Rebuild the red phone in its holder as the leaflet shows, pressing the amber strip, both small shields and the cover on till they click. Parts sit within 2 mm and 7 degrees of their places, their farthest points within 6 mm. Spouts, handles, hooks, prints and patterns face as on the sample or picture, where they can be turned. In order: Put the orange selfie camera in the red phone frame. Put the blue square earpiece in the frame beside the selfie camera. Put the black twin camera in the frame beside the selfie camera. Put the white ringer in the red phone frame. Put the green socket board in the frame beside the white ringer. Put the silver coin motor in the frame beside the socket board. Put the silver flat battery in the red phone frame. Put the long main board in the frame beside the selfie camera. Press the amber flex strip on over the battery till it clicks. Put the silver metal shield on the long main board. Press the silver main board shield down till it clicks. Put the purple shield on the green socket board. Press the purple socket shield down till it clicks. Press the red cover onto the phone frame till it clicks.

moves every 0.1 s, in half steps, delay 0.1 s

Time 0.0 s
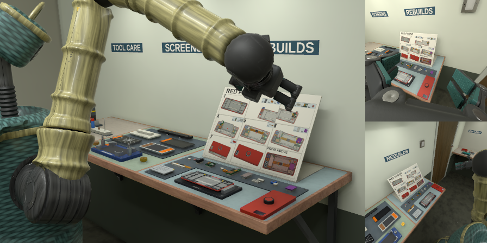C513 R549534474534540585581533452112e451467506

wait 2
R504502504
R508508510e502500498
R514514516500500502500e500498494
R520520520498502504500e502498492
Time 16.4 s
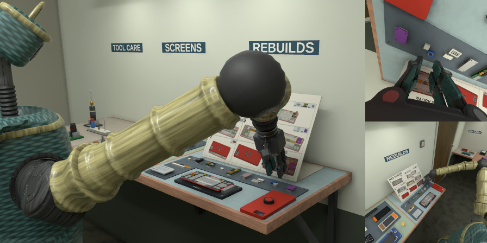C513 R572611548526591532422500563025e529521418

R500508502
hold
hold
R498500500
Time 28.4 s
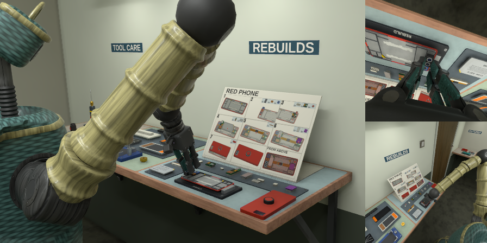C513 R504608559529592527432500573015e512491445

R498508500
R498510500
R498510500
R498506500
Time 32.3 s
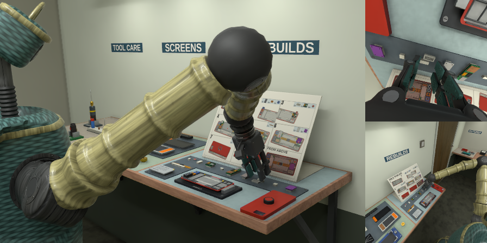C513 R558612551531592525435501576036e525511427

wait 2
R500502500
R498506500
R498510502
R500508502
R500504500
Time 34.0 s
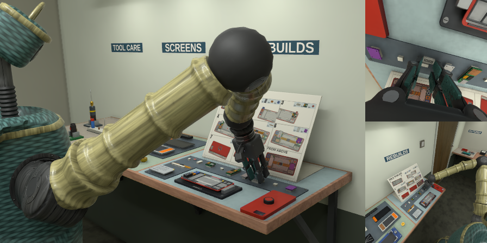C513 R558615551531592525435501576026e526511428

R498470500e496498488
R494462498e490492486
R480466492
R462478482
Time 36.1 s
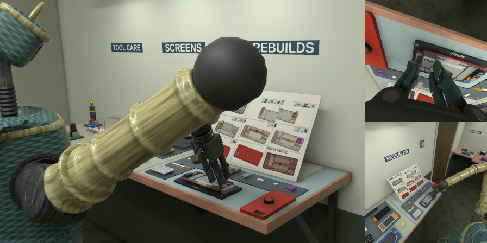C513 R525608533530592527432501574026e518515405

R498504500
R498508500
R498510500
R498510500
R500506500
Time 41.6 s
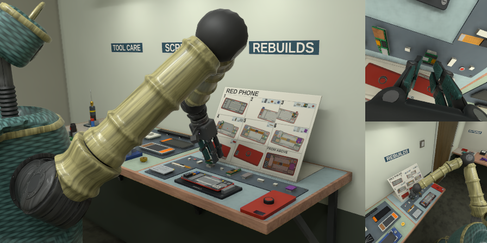C513 R525609592530592527432500574029e522500471

R502482450e500496444
R507494420e503500418
R507498400e501506398
R507500390e499512386
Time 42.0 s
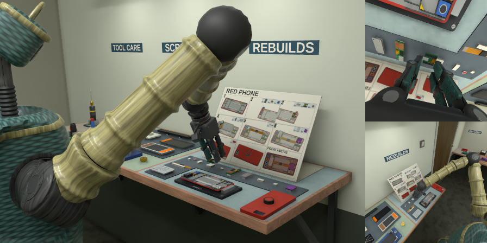C513 R527606577529592527432500574029e523500454

R507500388498500500500e497518382
R509500390e495524380
R509500390e491532378
R507500396e487538382
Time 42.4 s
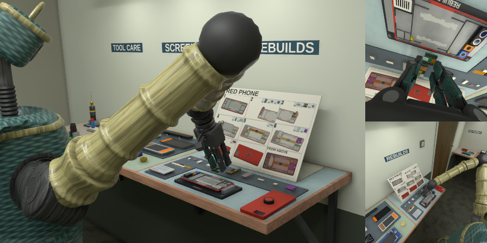C513 R529606553529592527432500573029e522506427

R507502408e487542394
R505504436e491532428
R502506464e494518462
R500506488e498506488
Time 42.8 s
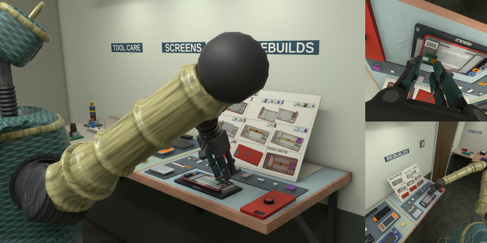C513 R530607538529592527432500573029e520513409

R500508498
hold
R500502500
hold
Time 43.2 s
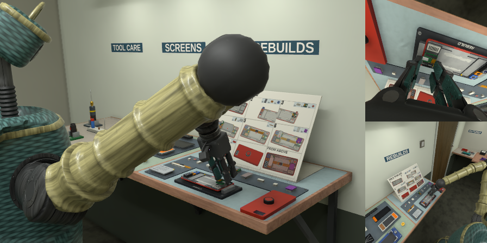C513 R530608537529592527432500573029e520514409

hold
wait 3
R500504500
R500508502
R498510502
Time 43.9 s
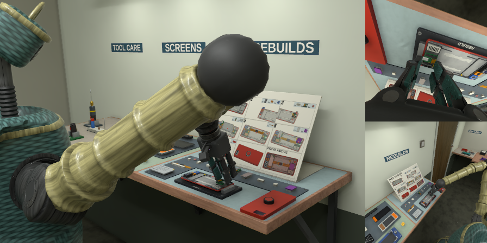C513 R530609537529592527432500573029e520514410

R498508502
R498504500
R500502500
R500502500
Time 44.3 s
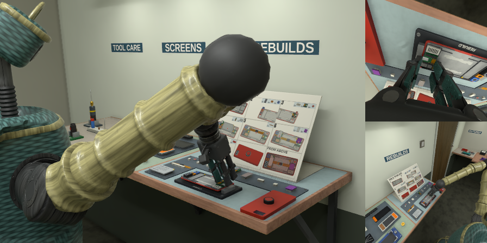C513 R530610538529592527432500573029e521514410

R500502500500500500510
R500502500500500500506
hold
hold
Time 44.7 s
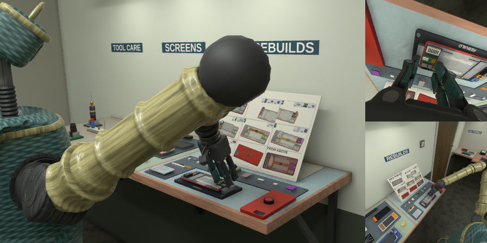C513 R530611538529592527432500573035e521514410

hold
hold
R500496500
R500490502
R498482504
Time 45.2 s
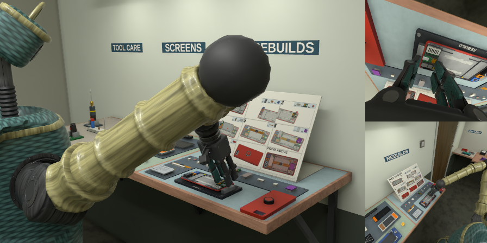C513 R530610538529592527432500573035e521514410

R496480510
R492486534500504498500e502474540
R486494558500506500488e505462578
R481500584500508500500e507450608
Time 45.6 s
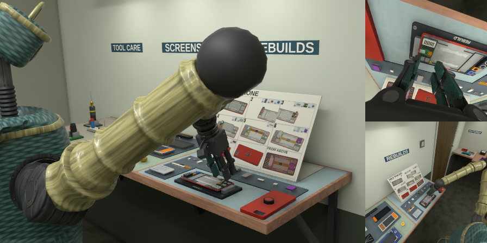C513 R528607544530592526434500575033e520508418

R477498598500510498500e505450628
R475498604500510498500e499454632
R475500606502510500500e495462630
R475500606502510500500e493470626
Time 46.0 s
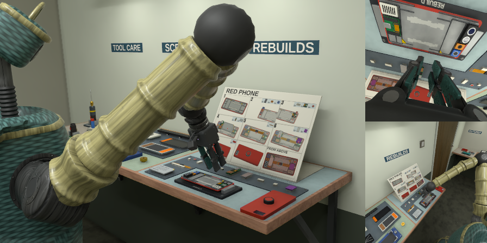C513 R523607566533592523440501580023e520498447

R475500604502510500500e489478624
R475500604502510500500e485484618
R475498604502510498500e481490616
R477498604502510498500e479496614
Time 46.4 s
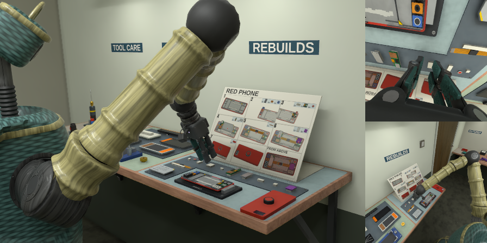C513 R518607589535591521447501585023e516494474

R475500604502510500500e477500608
R479500594502508500500e477504596
R481502578502508498500e481508580
R490506550e488508552
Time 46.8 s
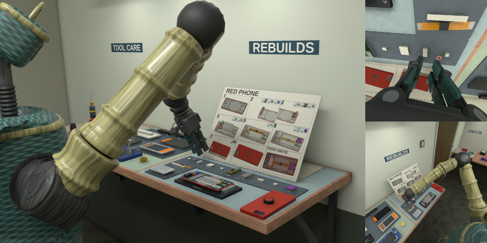C513 R513607609537591518453501588023e511495495

R494514524502502500500
R498516506
R500516500
R500516500
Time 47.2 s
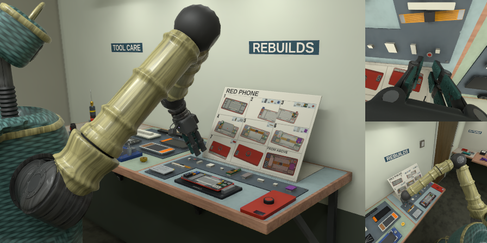C513 R512610612537591519454501589023e510496500

R500514500
R500510500
hold
hold
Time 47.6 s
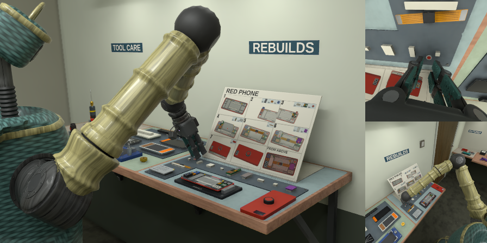C513 R512613612537591519454501589023e511497501

hold
R500504500
R500508500
R500510500
R500508498
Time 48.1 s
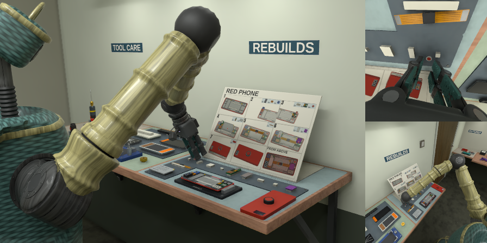C513 R512614612537591519454501589023e511497502

hold
R500502500
hold
R500500502500500500486
hold
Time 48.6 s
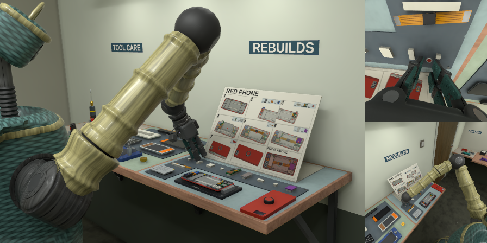C513 R512615612537591519454501589023e511497502

hold
hold
hold
R498494500e504502496
R498486500e504498492
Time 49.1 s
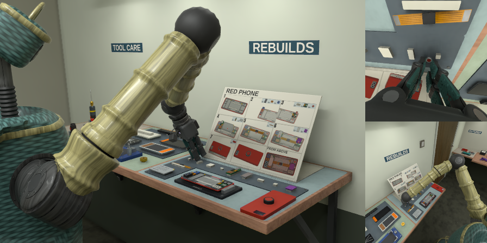C513 R512615612537591519454501589013e511497502

R500472498e498492488
R502462494e496488480
R506466478e500488466
R514478456e506488450
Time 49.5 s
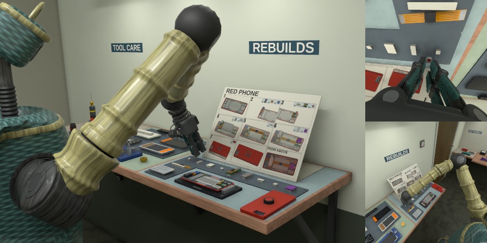C513 R512608611537591519454501589013e511495497

R523490430e515490430
R529496408e519492412
R533500398e519496402
R533500396e517500398
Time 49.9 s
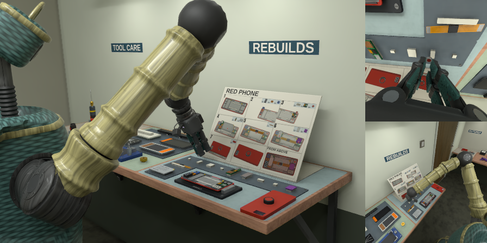C513 R518606595537591519453500589013e515493478

R533500398e513504396
R533500398e511508394
R533498396e509512392
R533498396e507516388
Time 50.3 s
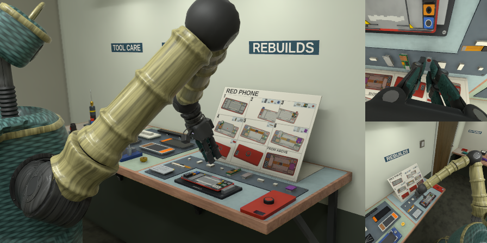C513 R525607572537591519453500588013e518495454

R533500396e503522386
R533500398e499528386
R529500406e497532394
R525502420e495532408
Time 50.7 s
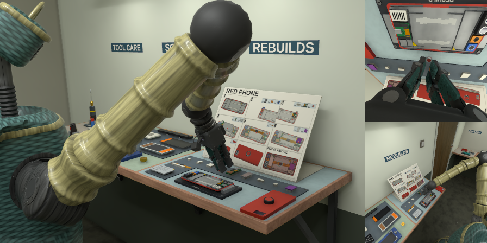C513 R532606550537591520453500588013e519501428

R516504448e494522442
R508506474e498512474
R504506492e502504496
R502506498e502502502
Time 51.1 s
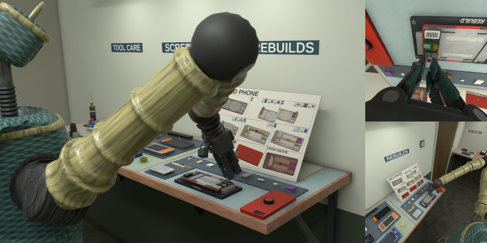C513 R535608540537591519453500588013e518505420

Re500500504
R500502500
hold
hold
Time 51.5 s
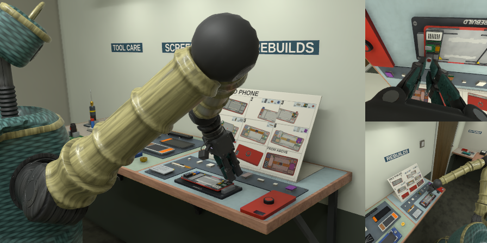C513 R536609540537591519454500589013e518505420

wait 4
R500502502
R498506502
R498508500
R500508500
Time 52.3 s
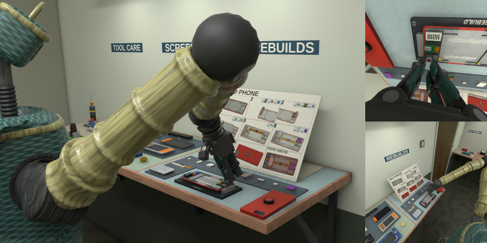C513 R536610540537591519454501589013e519505421

R500506500
hold
hold
R498502500498500500510
R500502500498500500506
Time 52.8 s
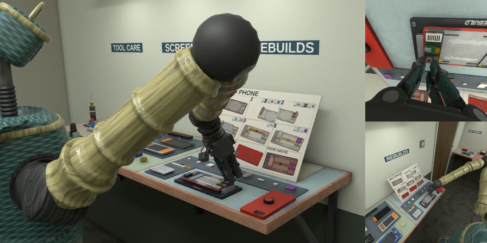C513 R536610540537591519454501589013e519505421

hold
R500502500
hold
hold
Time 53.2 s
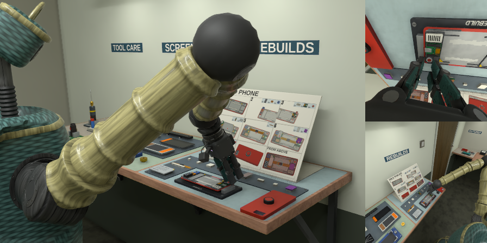C513 R536611540537591518454501589019e519505421

hold
hold
R498496502
R498490502
R498482502500498500500
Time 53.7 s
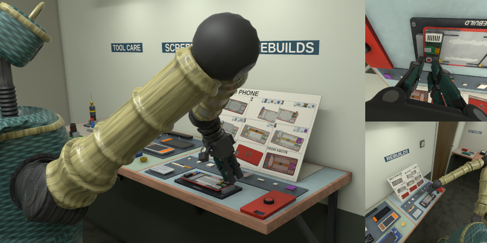C513 R535610540537591518454501589019e519505421

R494478504500494500500
R482484516500484500500e502506494
R466494528500470500540
R452500538498458500540
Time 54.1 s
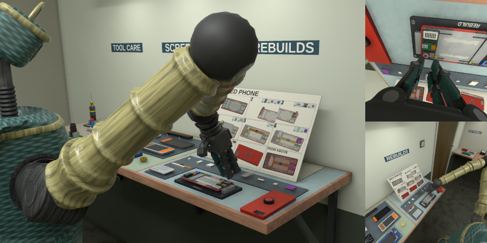C513 R532607543534591523443501582024e519505420

R442500546498448500540
R436500551498444502520e520514516
R438502552498442502500e524518520
R438502550500442502500e524516524
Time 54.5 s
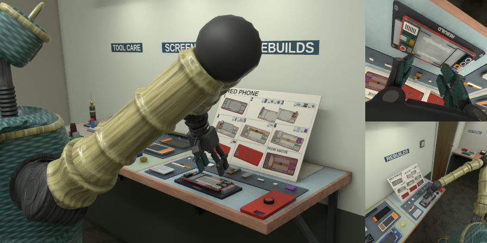C513 R518607554522592533415502553065e522507425

R436500549500444502500e524516528
R436500549500444502500e526518534
R436502551500442502500e528520540
R436502549498442502500e530522546
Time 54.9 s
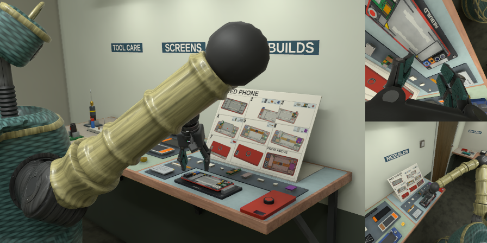C513 R504607564506592538401501513065e527509433

R436500549498442502500e530526550
R436500549500444502500e530526554
R436502549500444502500e532528560
R436502549500442502500e531532568
